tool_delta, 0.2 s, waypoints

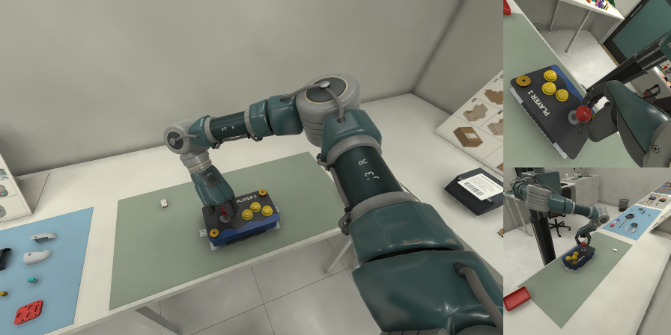R -77 508 335, 0 100 0, 65 0 -76, 39, tips 15 20 124, 24 73 125, 6 74 125, -10 41 66, -22 39 60. Base. Head -20 46. Camera 608, 0 72 69, 100 0 0

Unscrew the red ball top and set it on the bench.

R500500500500500612499t500500500i500500500m500500500r500500500l500500500 B500500500 E498499
